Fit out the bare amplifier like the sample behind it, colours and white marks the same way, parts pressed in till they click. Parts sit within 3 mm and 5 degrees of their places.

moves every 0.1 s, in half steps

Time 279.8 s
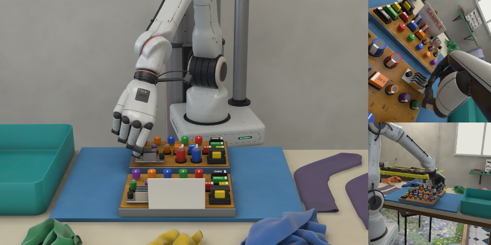C522 R464655585475597506496505400000t524551654i526581656m509563591r486559582l469559574e513544700

hold
hold
hold
R502502502492498504500
R504504504488498506500
R502506504490500504500
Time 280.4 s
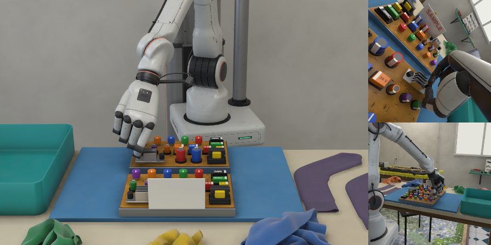C522 R464656586472596501497500400000t524551654i526581656m509563591r486559582l469559574e514544702

R500508500496500502500
R500508500
hold
hold
hold
Rt500501500i500498499
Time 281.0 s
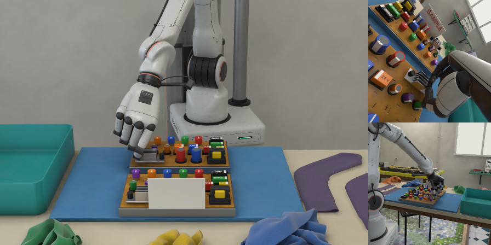C522 R464657585471596499497498400000t524551654i526581656m509563591r486559582l469559574e514544702

Rt501500500i500499500
Rt500499500i500501500
R500496502t500499500i500502500
R500490502
R502484504
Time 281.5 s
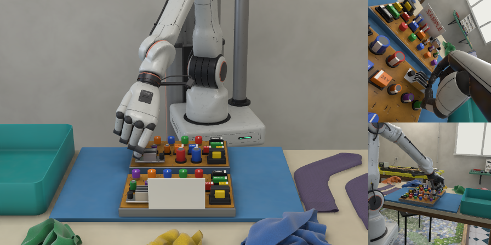C522 R464656586471596499497498400003t524549654i526583656m509563591r486559582l469559574e515544703

R502486504
R500492502
R500496500
hold
hold
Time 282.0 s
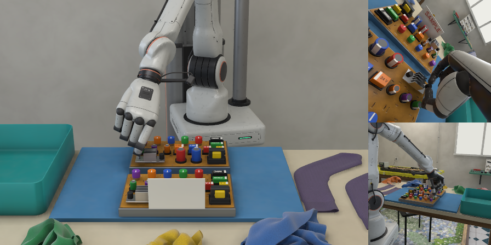C522 R464654586471596499497498400003t524549654i526583656m509563591r486559582l469559574e515544704

hold
Rt500506500i500495500m499499514r500498512l501497511
hold
Rt500501500i500499500
R500500502t501501499i501498498m500501502r500500501l500500501
Rt501503497i501495496m500500496r500500496l500500497
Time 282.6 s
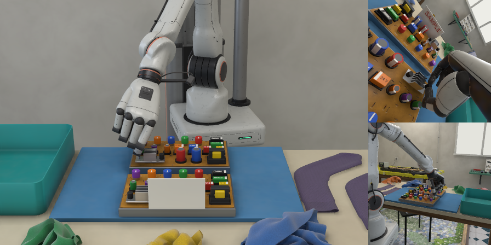C522 R464654586471596500497498400000t524551655i526583657m509562605r486557594l470556585e515544704

Rt501506497i501494496l501500496
R500500500m500500495r500500496l501501496
Ri501495498m500500495r500500496l501501496
R500506500r500500496
R500512500m500500496r500501496l500501497
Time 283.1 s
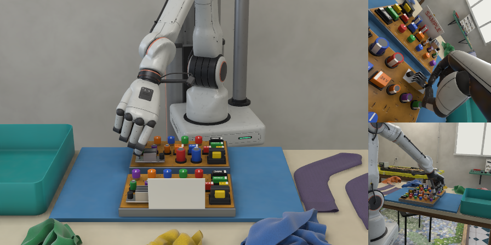C522 R464655586471596499497498400000t524551654i526581656m509562597r486557587l470557579e515544703

R500516502m500500496r500501496l500501497
R500512502
R500508500m500500496r499501496l500501497
hold
Rm500501497r499501497l500501497
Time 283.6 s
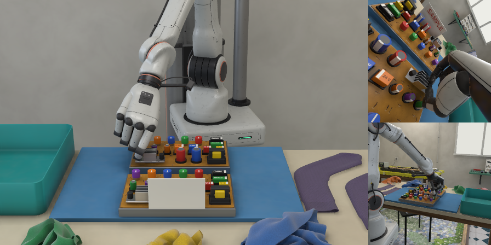C522 R464658586471596500497499400000t524552654i526581656m509562591r486558581l469558574e514544702

hold
Rm500502498r500502499l500501499
R500504502
R500506502
R500508502
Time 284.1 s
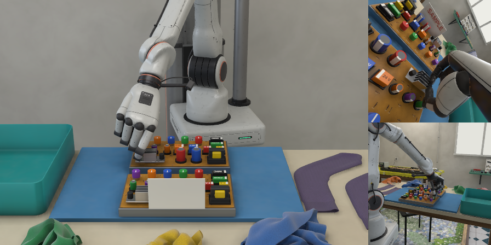C522 R464658586471596500497499400000t524552654i526581656m509564589r486560580l469559573e514544702

hold
hold
R502512502
R502516502
hold
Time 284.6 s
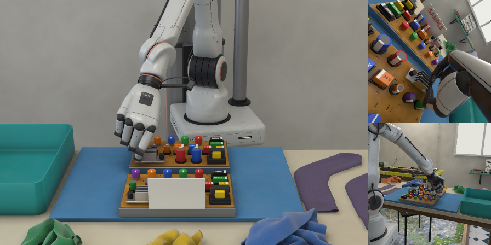C522 R464658586471596500496499400000t523552654i526581656m509564589r486560580l469559573e514544701

hold
R500518502
R500522502
hold
hold
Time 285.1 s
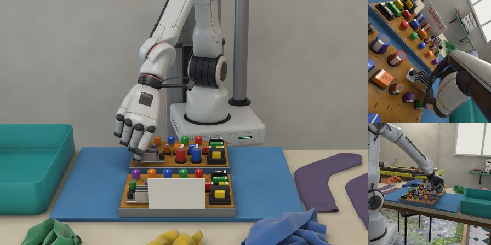C522 R464658586471596501496500400000t523552653i526581656m509564589r486560580l469559573e514544701

R502526502
R502528502
R502528504
hold
hold
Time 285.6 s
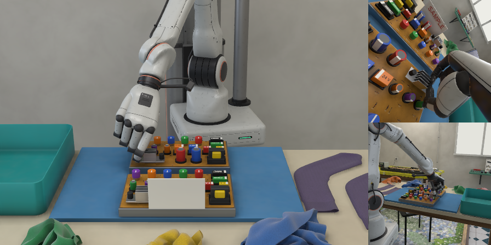C522 R464659586471596502496501400000t523552653i526582656m509564589r486560580l469559573e514544700

R504514504
R504502504
R504496502
R504494500
R502492500
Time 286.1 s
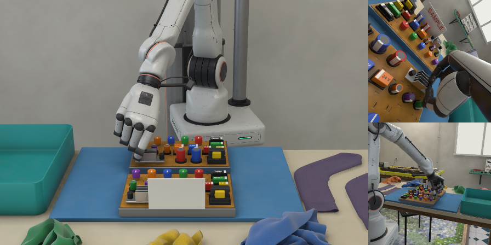C522 R464658586471596500496499400000t524552654i526582656m509564589r486560580l469559573e514544702

hold
R500496500
hold
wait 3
Rt500504498i500496498r500501499
R500502502t500501500i500499500
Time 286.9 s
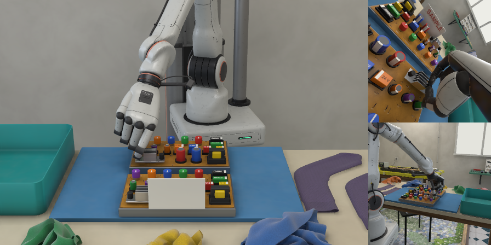C522 R464657585471596499497498400000t524552654i526582656m509564589r486560580l469559573e514544702

Rt500499500i500501500r500499500
Rt500499500i500501500r500499500
R500498500t500498500i500502500
R500496500t500498500i500502500
R500488502t501497500i500503500
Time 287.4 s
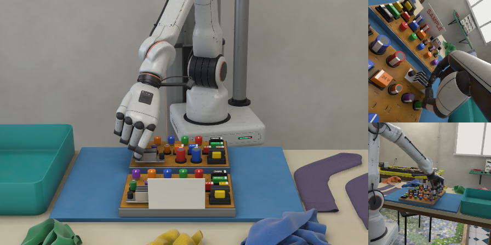C522 R464657585471596500497498400004t524549654i526584657m509564589r486560580l469560573e514544702

R502482502m500499503r500499502l500499502
R502484502m500498509r500498506l501497504
R500492502m500497511r500499505l501497508
Rm500498510r500499509l501499505
R500498502m500500508l500500503
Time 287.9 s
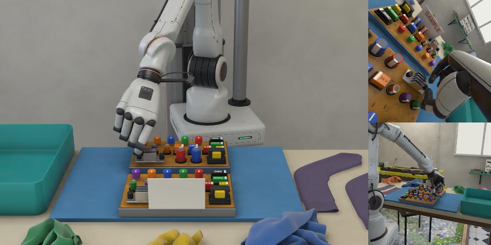C522 R464654586471596499497498400006t525547654i526586657m509561600r486558586l469556579e515544704

Rm500500503r500499506l500500502
Rm500501503l500500502
R500500500t500503500i500497500m500501502r500500503l501499505
Rt500505500i500495500
R500502500i500495500
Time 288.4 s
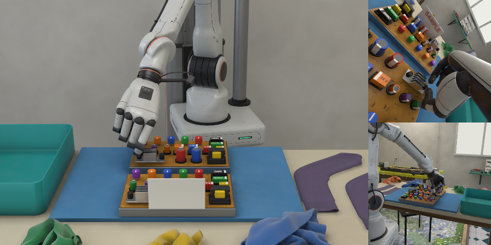C522 R464654586471596499497498400003t525549654i526584657m509562605r486557594l470556584e515544704

Ri500495500
Rt500502501i501495500
Rt500502500i501495500
R500502502t500503500i501495500
R500508502t500504500i500495500
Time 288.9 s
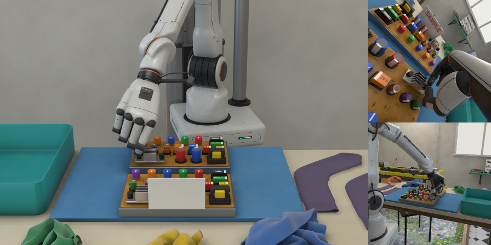C522 R464655586471596499497498400000t525553655i527577657m509562605r486557594l470556585e515544704

R500516500t500504500
R500518502t500504500
R500518504t500500499i500501501
R500520504t500502499i500498500m500500499r500500498l500500498
Rt501504498i501496499m500499495r500500496l501500496
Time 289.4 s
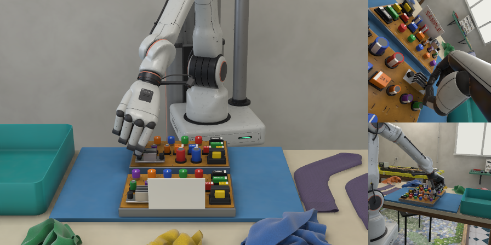C522 R464656585471596499497498400000t524556654i527574655m509562605r486557594l470556585e515544703

Rt501505498i501495499
Rt501505498m500500495r500500496l501501496
R502514506i500496499m500500497
R502504508t500498500i499503501m500500499l501500499
R502488506t499488501i497515502m500500503r499500503l500500502
